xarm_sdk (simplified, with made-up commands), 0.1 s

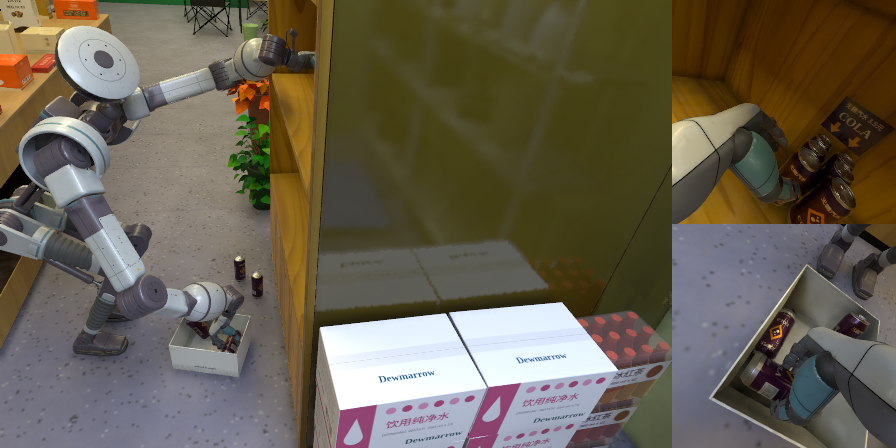R 575 -176 96, 42 -8 -90, -89 16 -43, 51, tips 21 22 153, 29 93 155, 5 93 155. L 987 81 1168, 77 -44 -47, -49 -87 1, 62, tips 21 -16 153, 30 -99 155, 6 -100 154. Base. Camera 804 -1531 1657, 11 82 -56, 99 -8 7
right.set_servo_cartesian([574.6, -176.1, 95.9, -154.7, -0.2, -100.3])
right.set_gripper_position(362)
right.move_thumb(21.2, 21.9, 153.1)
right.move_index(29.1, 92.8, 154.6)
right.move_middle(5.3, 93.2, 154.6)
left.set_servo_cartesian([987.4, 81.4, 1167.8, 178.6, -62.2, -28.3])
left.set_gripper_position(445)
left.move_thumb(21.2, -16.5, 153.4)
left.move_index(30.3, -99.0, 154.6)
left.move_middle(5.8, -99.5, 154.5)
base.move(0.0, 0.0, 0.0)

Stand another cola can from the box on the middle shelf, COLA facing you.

right.set_servo_cartesian([575.8, -169.9, 143.9, -154.8, -0.2, -100.3])
right.set_gripper_position(258)
right.move_thumb(23.9, 52.3, 145.9)
right.move_index(28.9, 71.4, 149.5)
right.move_middle(5.8, 82.0, 152.1)
left.set_servo_cartesian([952.3, 94.5, 1180.0, 175.3, -62.7, -28.3])
left.set_gripper_position(444)
left.move_thumb(21.1, -16.2, 153.4)
left.move_index(30.3, -99.3, 154.6)
left.move_middle(5.8, -99.0, 154.4)
base.move(0.0, -0.1, 0.0)
